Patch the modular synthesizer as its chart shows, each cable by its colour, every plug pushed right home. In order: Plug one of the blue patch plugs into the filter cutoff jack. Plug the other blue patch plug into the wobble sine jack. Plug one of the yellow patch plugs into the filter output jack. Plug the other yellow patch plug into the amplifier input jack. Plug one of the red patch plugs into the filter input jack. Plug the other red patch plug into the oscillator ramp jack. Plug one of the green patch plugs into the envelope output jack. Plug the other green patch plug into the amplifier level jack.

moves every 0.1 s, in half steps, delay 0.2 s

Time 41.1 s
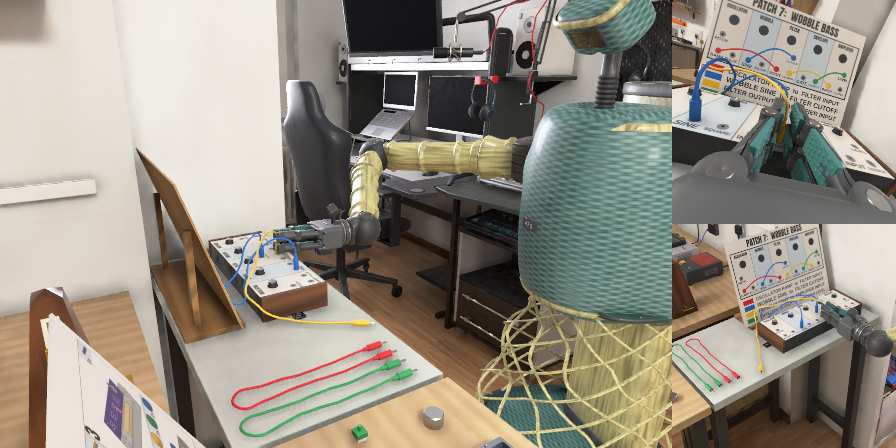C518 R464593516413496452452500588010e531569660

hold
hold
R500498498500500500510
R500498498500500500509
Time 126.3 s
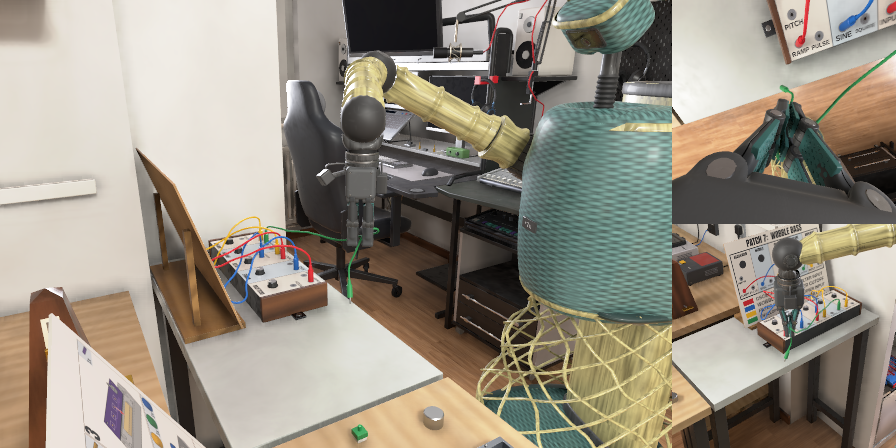C518 R508576473499600500507500600002e524500591

R500500492499464502500
R502500491499464502500
R500500492497462503500e490520502
R500502492497462505500e490520502
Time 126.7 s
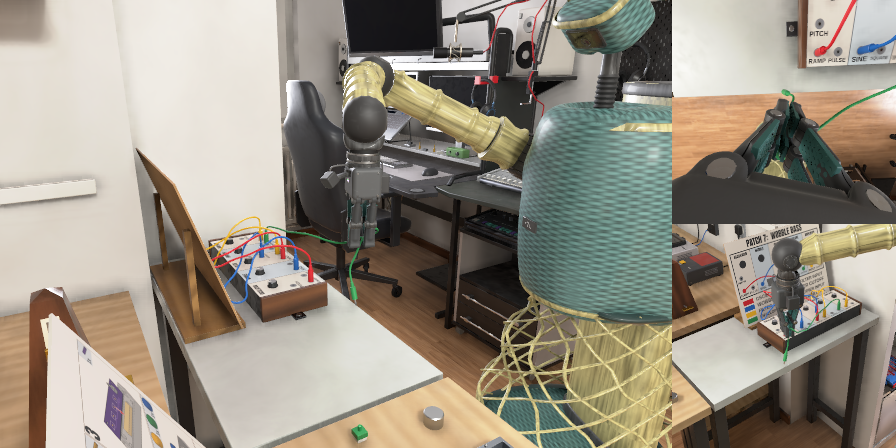C518 R509576472498600499479501598002e523503591

R500500492499464504500
R500500492499464504500
R500502492499464502500
R500502492499464502500
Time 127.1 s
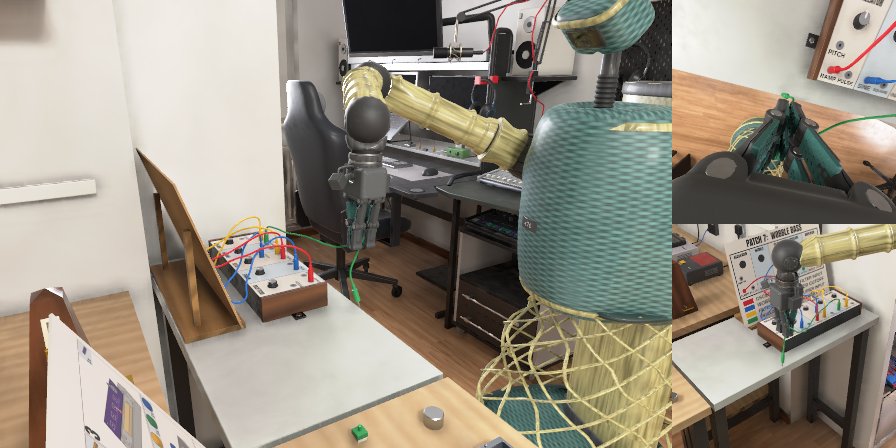C518 R509576470496600496453501588002e521507592

R500500492497464503500
R500498492497462503500
R498500492495464503500
R496504493493466504500
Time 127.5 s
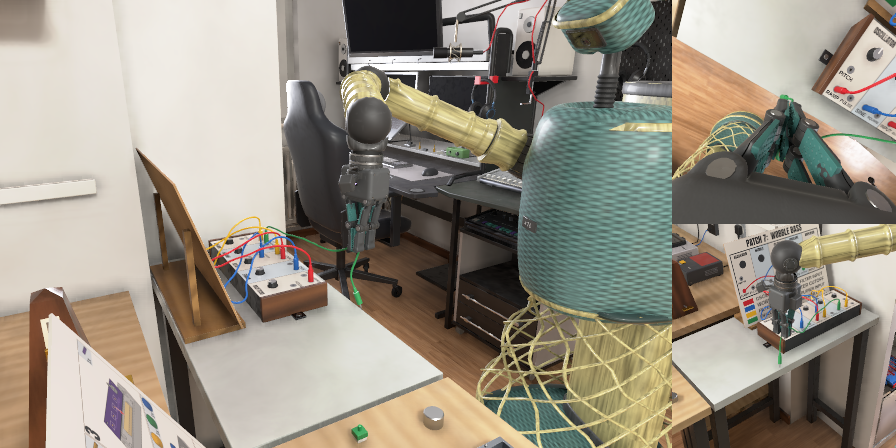C518 R509577468495600494433501574002e520510592

R496504491490466502500
R496504491488464501500
R494506491486464501500
R494504493484466502500
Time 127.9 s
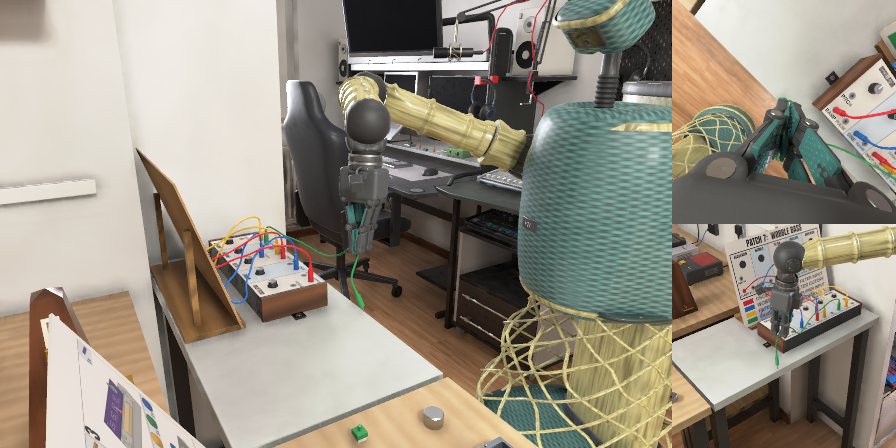C518 R508577466495599487413502550002e518514594

R494504493484466500500e487546524
R494504491485466499500e488546517
R494506491486466501500e489544515
R494504491484466502500
